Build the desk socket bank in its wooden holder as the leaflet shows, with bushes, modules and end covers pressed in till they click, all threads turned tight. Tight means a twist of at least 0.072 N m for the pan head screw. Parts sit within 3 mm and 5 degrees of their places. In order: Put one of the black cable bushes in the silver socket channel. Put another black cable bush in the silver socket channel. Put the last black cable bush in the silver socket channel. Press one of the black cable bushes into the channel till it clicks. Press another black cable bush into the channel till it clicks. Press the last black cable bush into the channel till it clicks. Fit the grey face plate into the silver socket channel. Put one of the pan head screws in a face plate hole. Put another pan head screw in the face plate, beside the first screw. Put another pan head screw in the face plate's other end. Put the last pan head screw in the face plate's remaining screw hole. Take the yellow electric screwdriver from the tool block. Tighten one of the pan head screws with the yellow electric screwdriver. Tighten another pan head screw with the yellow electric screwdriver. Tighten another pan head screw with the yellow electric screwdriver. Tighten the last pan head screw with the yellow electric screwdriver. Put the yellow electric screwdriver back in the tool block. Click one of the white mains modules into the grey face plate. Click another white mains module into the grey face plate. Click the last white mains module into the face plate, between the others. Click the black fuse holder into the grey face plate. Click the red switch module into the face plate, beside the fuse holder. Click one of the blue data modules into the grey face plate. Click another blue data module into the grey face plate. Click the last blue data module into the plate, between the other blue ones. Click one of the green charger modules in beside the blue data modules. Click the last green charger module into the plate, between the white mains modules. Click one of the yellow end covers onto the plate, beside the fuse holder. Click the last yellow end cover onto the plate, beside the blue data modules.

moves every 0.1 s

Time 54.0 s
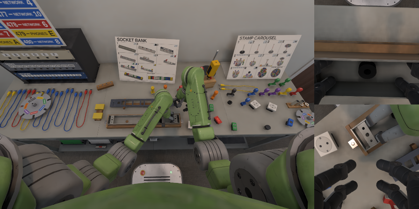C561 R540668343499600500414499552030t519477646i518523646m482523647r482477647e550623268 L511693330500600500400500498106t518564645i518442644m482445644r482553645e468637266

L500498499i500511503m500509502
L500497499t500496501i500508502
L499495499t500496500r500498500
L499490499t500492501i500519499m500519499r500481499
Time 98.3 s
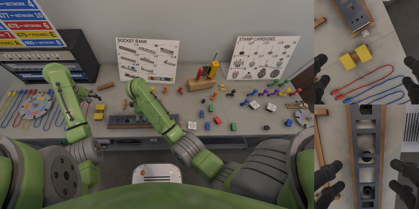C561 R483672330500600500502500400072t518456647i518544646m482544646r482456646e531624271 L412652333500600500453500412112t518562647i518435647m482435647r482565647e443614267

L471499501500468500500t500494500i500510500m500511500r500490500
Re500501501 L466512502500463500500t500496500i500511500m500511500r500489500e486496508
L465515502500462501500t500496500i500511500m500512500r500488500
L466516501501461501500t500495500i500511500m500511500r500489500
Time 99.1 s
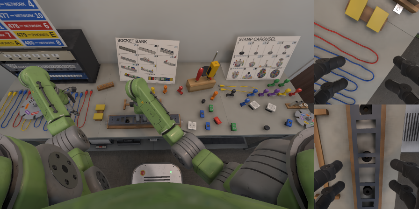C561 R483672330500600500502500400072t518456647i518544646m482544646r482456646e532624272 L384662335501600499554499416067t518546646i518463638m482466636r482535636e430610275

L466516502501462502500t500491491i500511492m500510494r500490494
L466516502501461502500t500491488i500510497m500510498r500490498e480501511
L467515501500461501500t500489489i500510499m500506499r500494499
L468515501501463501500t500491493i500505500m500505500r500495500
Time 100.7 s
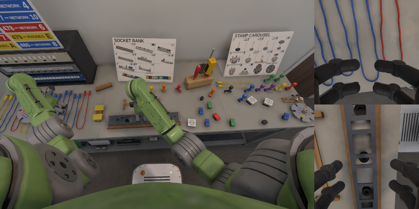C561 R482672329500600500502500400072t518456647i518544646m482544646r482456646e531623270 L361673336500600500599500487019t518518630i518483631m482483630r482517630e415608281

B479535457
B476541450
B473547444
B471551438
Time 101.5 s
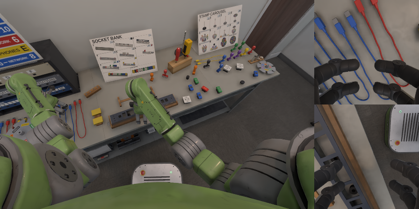C561 R483672330500600500502500400072t518456647i518544646m482544646r482456646e531623271 L361673336500600500599500487019t518518630i518482631m482482631r482518631e416608282

B465565422
B464566422
B464566422
B465564423
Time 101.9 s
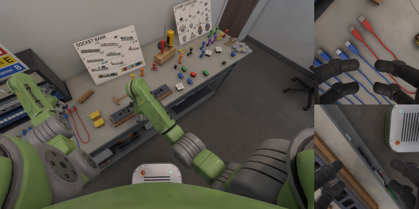C561 R483672330500600500502500400072t518456647i518544646m482544646r482456646e531623272 L361673336500600500599500487019t518518630i518482631m482482631r482518631e416608282

B467562425
B467560428
B468557431
B471552437
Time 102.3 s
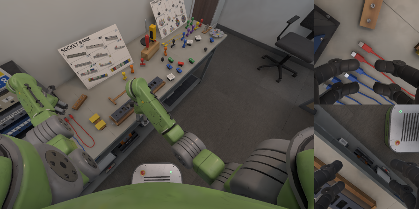C561 R483672330500600500502500400072t518456647i518544646m482544646r482456646e532623272 L362673337500600500599500487019t518518630i518482631m482482631r482518631e417608282

B473548442
B475543448
B478537454
B482531462
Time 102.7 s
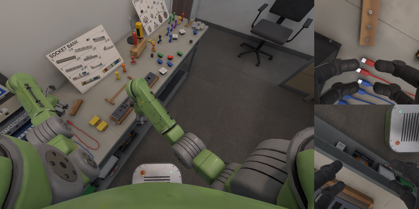C561 R484672330500600500502500400072t518456647i518544646m482544646r482456646e533623272 L362673337500600500599500487019t518518630i518482631m482482631r482518631e417608282

B486525469
B489518478
B493511486
hold
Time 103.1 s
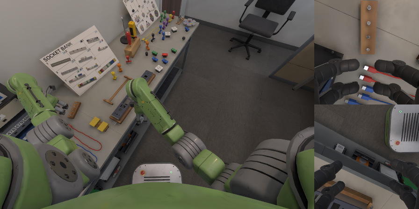C561 R484672330500600500502500400072t518456647i518544646m482544646r482456646e533623272 L362673337500600500599500487019t518518630i518482631m482482631r482518631e418608282

hold
hold
hold
hold
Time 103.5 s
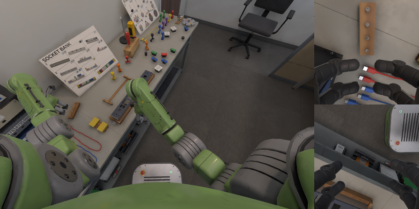C561 R483672330500600500502500400072t518456647i518544646m482544646r482456646e532623271 L362673336500600500599500487019t518518630i518482631m482482631r482518631e416608281

hold
L494504489500498500500
L490508481500497500500
L492506484
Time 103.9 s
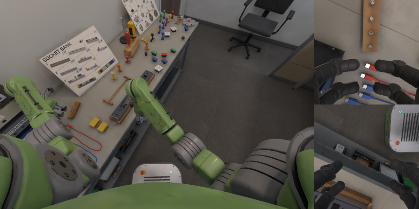C561 R483672330500600500502500400072t518456647i518544646m482544646r482456646e532623271 L359675332501600500599499489019t518518630i518482631m482482631r482518631e416609280

L497501494500499501500
hold
hold
hold
hold
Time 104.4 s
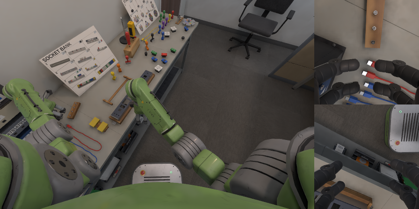C561 R483672330500600500502500400072t518456647i518544646m482544646r482456646e532623271 L358676331500600500600500491019t518518630i518482631m482483631r482518631e416609279

L506512504m500498500
L511526507501502500500
L510533506
L506530504500502500500m500501500
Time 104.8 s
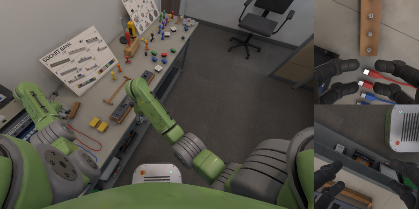C561 R483672330500600500502500400072t518456647i518544646m482544646r482456646e532623271 L361685333500600500599500489019t518518630i518482631m482481631r482518631e417612280

L503518501500501500500m500501500
L502506499
L501499498
hold
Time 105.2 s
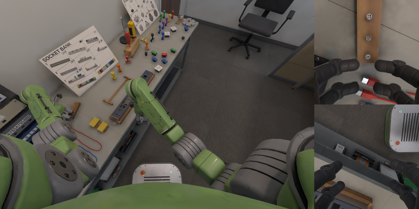C561 R483672330500600500502500400072t518456647i518544646m482544646r482456646e532623271 L362690334500600500599500488020t518518630i518482631m482482631r482518631e417614280

hold
hold
L501509501
L502517501
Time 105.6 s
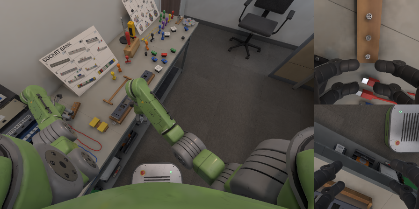C561 R483672330500600500502500400072t518456647i518544646m482544646r482456646e532623271 L362691334500600500599500488020t518518630i518482631m482482631r482518631e416614281

L502514501
hold
hold
hold
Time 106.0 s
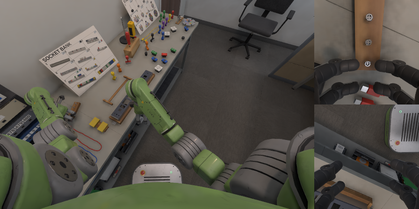C561 R483672330500600500502500400072t518456647i518544646m482544646r482456646e532623271 L362695334500600500599500488020t518518630i518482631m482482631r482518631e416615281

hold
Lt500497500i500503500m500503500r500497500
Lt500495500i500505500m500505500r500495500
Li500505500m500505500r500495500
